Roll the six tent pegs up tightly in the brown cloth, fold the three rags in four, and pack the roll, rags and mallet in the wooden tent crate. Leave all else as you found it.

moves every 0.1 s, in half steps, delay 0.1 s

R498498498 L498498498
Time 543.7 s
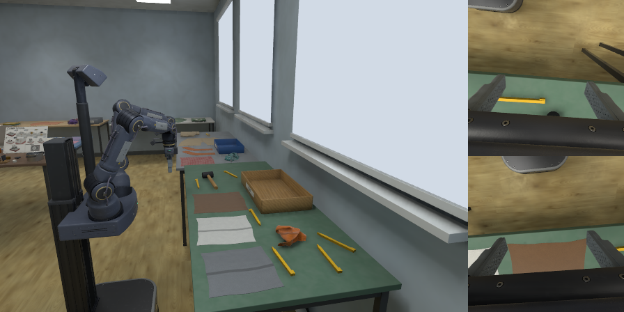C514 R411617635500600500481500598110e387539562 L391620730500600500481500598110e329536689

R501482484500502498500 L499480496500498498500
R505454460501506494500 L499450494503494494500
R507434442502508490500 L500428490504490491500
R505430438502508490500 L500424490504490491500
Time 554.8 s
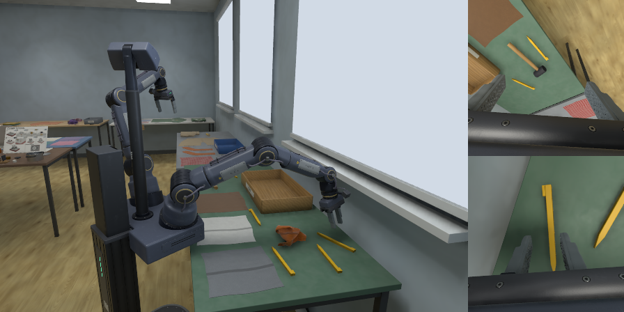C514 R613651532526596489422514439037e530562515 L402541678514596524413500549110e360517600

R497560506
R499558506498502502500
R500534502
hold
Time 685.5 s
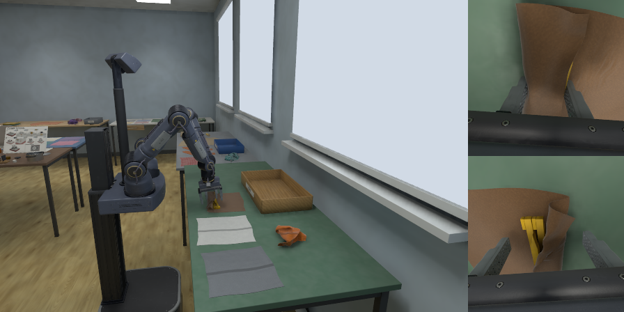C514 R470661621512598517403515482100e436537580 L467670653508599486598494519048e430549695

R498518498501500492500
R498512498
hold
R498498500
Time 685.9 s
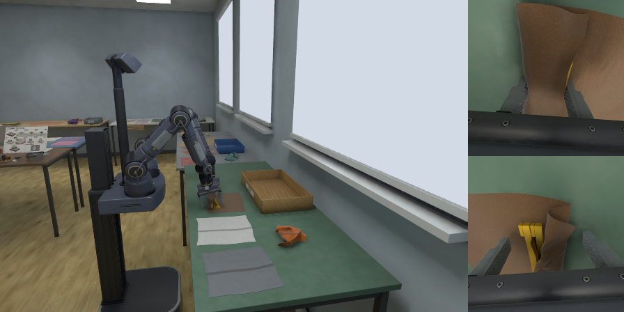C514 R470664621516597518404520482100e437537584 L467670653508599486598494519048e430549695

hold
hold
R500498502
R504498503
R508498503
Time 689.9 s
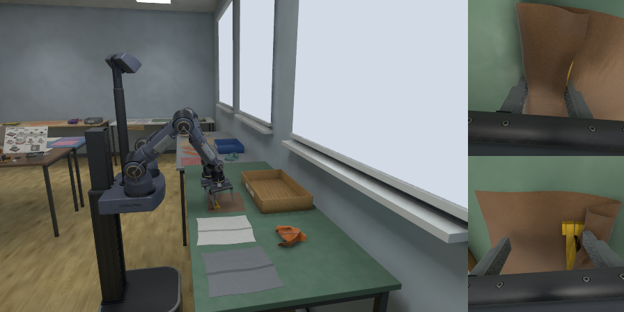C514 R486661623516597518404519482100e442542579 L467670653508599486598494519048e430549695

R510500500
R510498500
R510498502
R510500502
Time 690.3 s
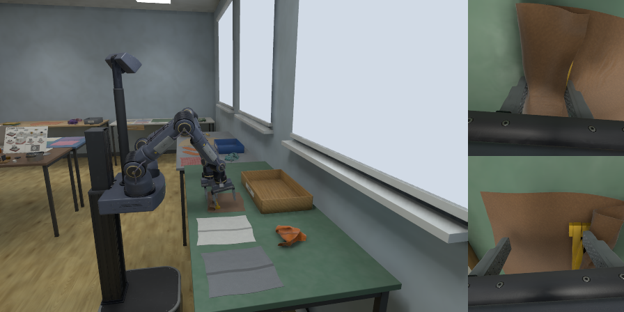C514 R489662623516597518404520482100e443544579 L467670653508599486598494519048e430549695

R510500500
R510500500500500498500
R508500499
R508500501
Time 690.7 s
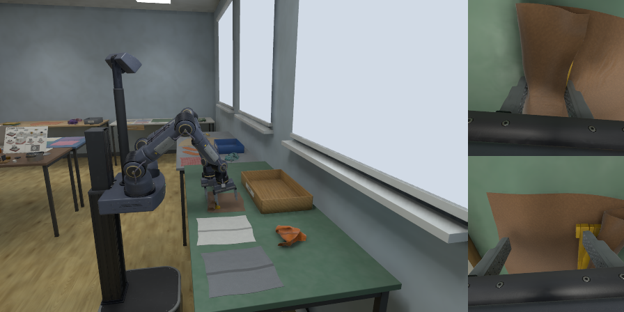C514 R492662623517597518404520482100e444545578 L467670653508599486598494519048e430549695

R510498502
R510498502
R510498500
hold
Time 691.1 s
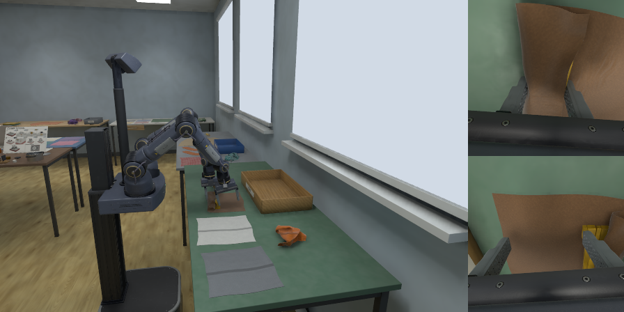C514 R494662623517597518404520482100e445546578 L467670653508599486598494519048e430549695

hold
hold
R482496499499500506494
R468494496498500510487
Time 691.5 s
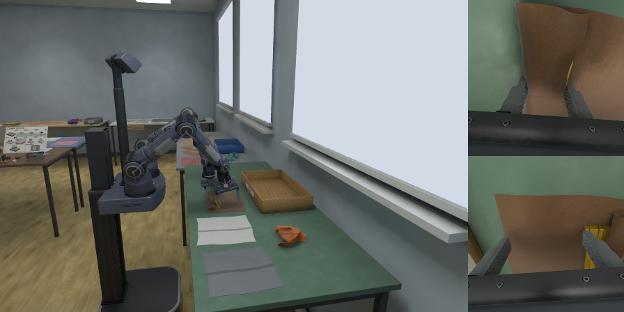C514 R494662623516597518404520482100e445547578 L467670653508599486598494519048e430549695

R463494493498500512500
R461496493498500512478
R461500493498500512500
R462502495496500509490
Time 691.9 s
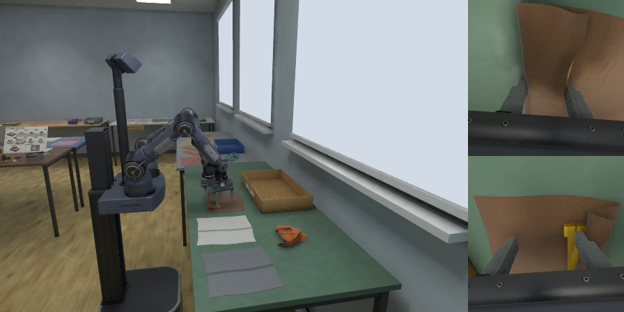C514 R487661622508598517402511482078e443545576 L467670653508599486598494519048e430549695

R461502493496500509500
R463502493498500510491
R463504493498500510500
R465504494498500510500
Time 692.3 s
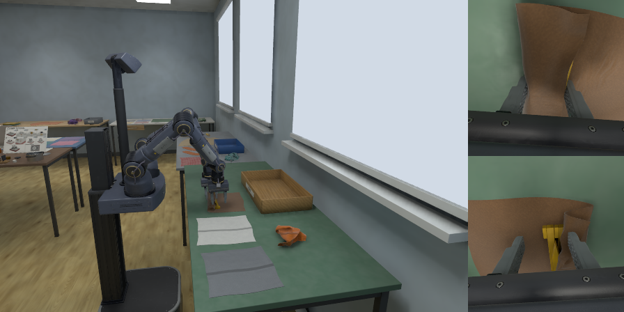C514 R479662620501599515402504482060e442544576 L467670653508599486598494519048e430549695

R476500496
hold
R498498502
hold
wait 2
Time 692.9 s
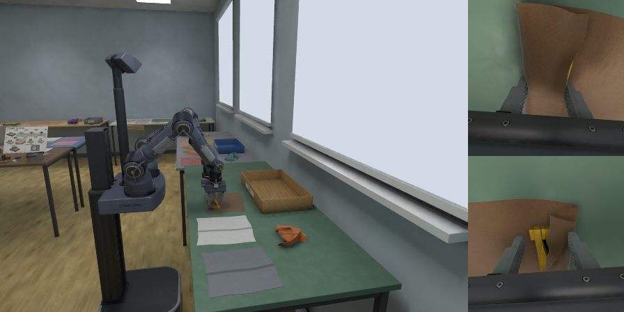C514 R475663619497599514402500482060e442544575 L467670653508599486598494519048e430549695

R492500499496500497500
R486500497493500495500
R480500496491500494500
R481500494491500494500
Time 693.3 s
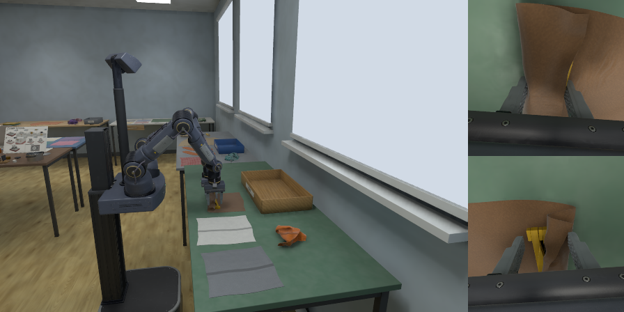C514 R473663619500599511402502482060e441542577 L467670653508599486598494519048e430549695

R482500497491500494500
R484502497491500492500
R486506497493500493500
R490510498497500495500
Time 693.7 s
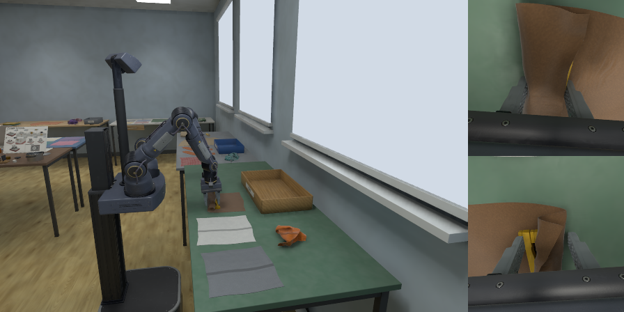C514 R470663618504600505402505481060e439539583 L467670653508599486598494519048e430549695

R494514499499500496500
R496516499501500496500
hold
R498502500
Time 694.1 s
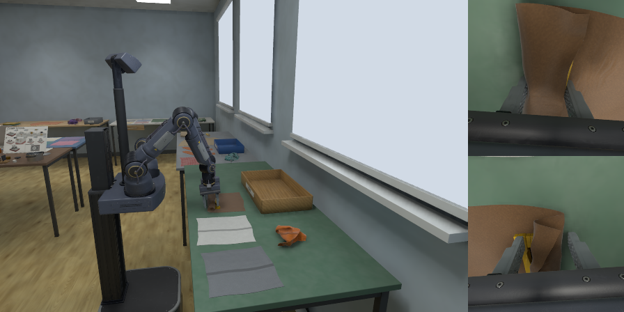C514 R469667618507600504402508481060e440539587 L467670653508599486598494519048e430549695

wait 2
R500498502
R506498503
R510500502
R510500502
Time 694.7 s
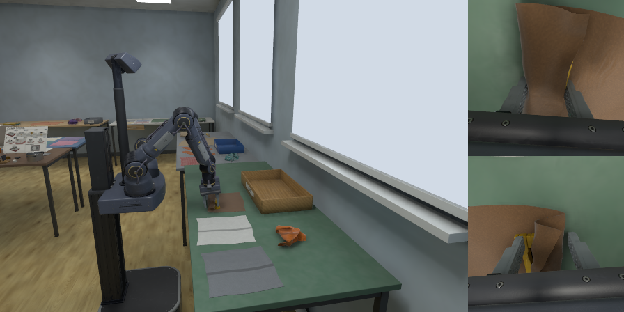C514 R470667618507600505402508481060e440540587 L467670653508599486598494519048e430549695

R509498504
R509498504
R510498502
R510498502
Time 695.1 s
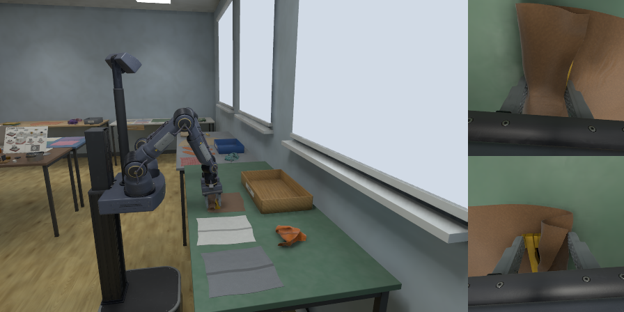C514 R473667619507600505402508481060e441541586 L467670653508599486598494519048e430549695

R510498502
R509500504
R511500504
R511500504
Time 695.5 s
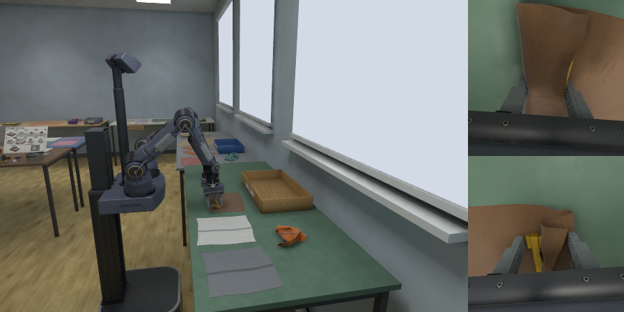C514 R475667619507600504402508481060e442542586 L467670653509599486598494520048e430549695

R510498502
R510500502
R510500502
R510498502
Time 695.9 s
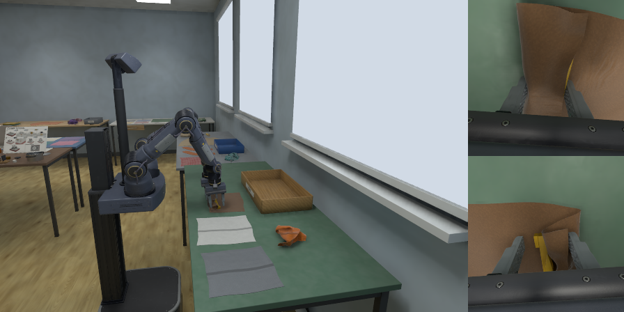C514 R478667620507600504402508481060e443543586 L467670653508599486598494519048e430549695

R511498504
R511500504
R510500502
R508498501
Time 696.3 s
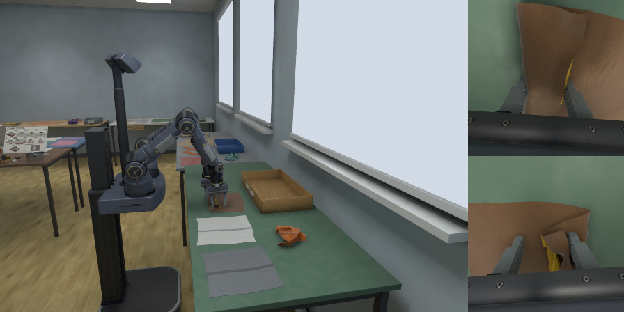C514 R480667620507600505402508482060e444544586 L467670653508599486598494519048e430549695

R506498501
R504498503
hold
hold
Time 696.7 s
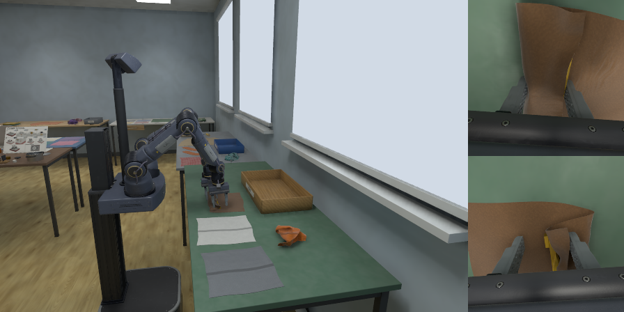C514 R482667620507600504402507481060e444545585 L467670653509599486598494520048e430549695

hold
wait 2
R502500500
R506500501
R510500502500500498500
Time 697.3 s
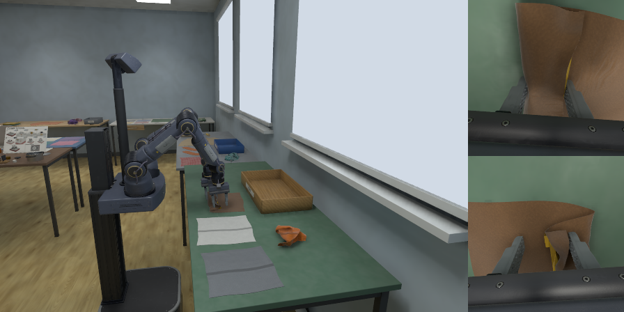C514 R482667620507600504402508481060e444545585 L467670653509599486598494520048e430549695

R512498502
R512500502
R512500502
R512500502
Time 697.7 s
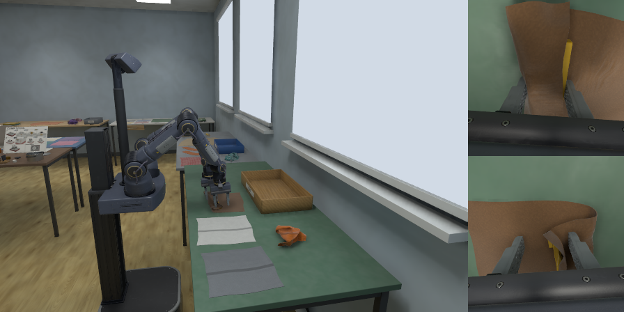C514 R484667621507600505402508481060e445546585 L467670653509599486598494520048e430549695

R512500502
R510500502
R510500502
R512500502
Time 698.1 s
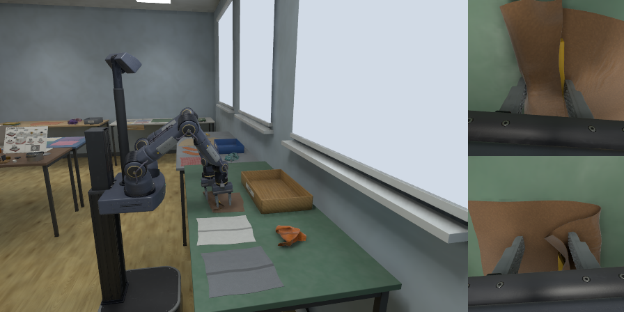C514 R487667621507600505402508481060e446547585 L467670653508599486598494520048e430549695

R512500502
R510500502
R510500502
R510500502
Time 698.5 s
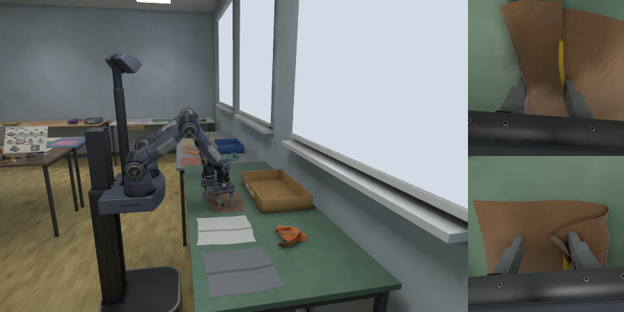C514 R489667622507600505402508481060e447548585 L467670653508599486598494520048e430549695

R506500501
hold
hold
hold
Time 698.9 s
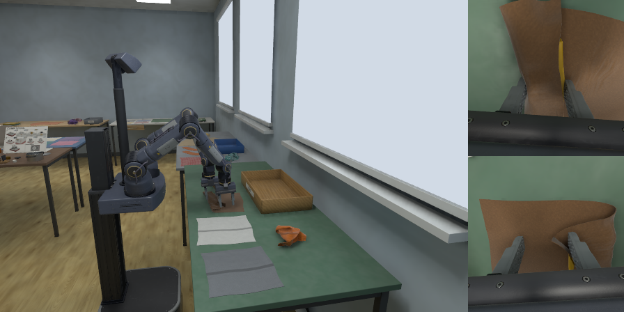C514 R491667622507600505402508481060e447549585 L467670653508599486598494520048e430549695

hold
hold
hold
hold
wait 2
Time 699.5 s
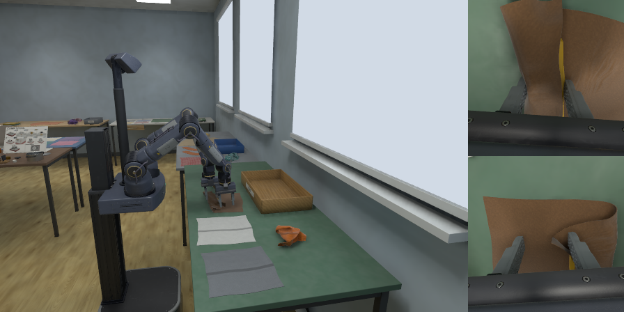C514 R491667622507600505402508481060e447549585 L467670653508599486598494519048e430549695

hold
hold
hold
R498486500506500499500
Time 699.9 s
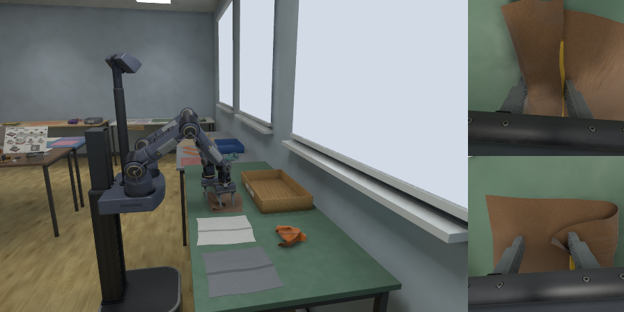C514 R491667622507600505402508481060e447549585 L467670653508599486598494519048e430549695

R496474501514500501503
R491470502518500503500
R485476505514498503508
R480484511508500503500
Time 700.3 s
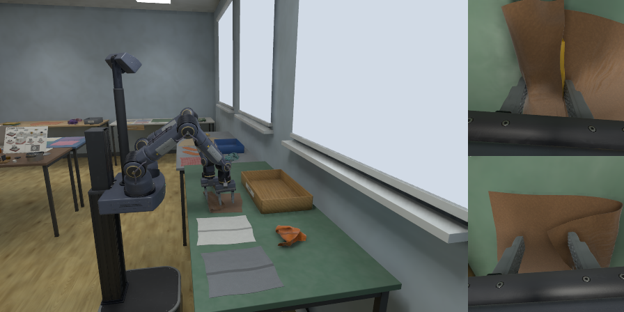C514 R490663622506599512402509482060e446548579 L467670653508599486598494519048e430549695

R475492516502500502515
R471494515500500502500
R471492515500500502506
R471494515
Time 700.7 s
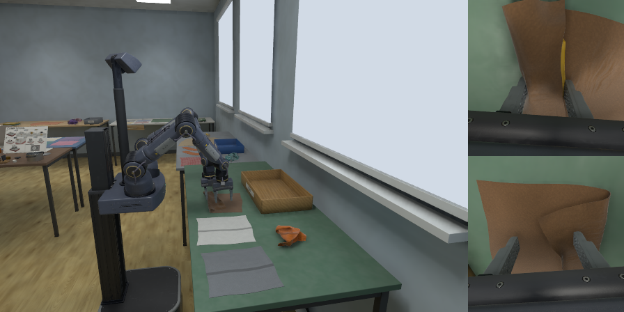C514 R486661624505599516402507482075e444545578 L467670653508599486598494519048e430549695

R471496515500500502507
R471500513
R472502511500500502507
R470504511
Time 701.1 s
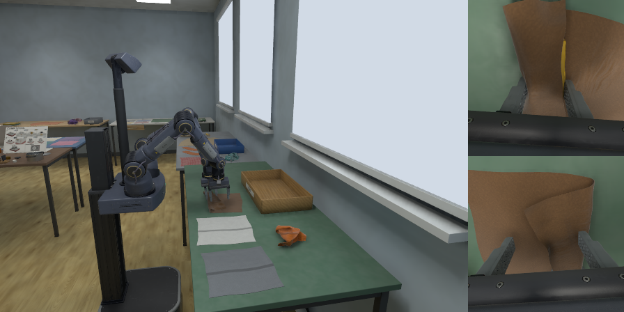C514 R480660627503599515402506482088e442543580 L467670653508599486598494519048e430549695

R472502511
hold
R494500501
hold
